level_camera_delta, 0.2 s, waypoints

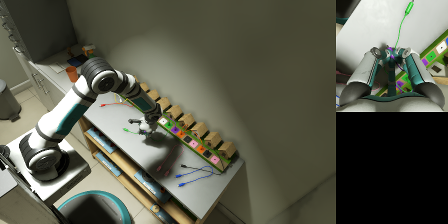R -72 1113 779, -21 96 19, 75 3 65, 12, tips 0 -13 147, 13 -4 147, 9 11 147, -9 11 147, -13 -4 147. Base. Camera 1203, 4 77 64, 100 -6 0

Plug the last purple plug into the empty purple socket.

R498495532513526490488t500500500i500500500m494500499r505499498l500500500 B500500500
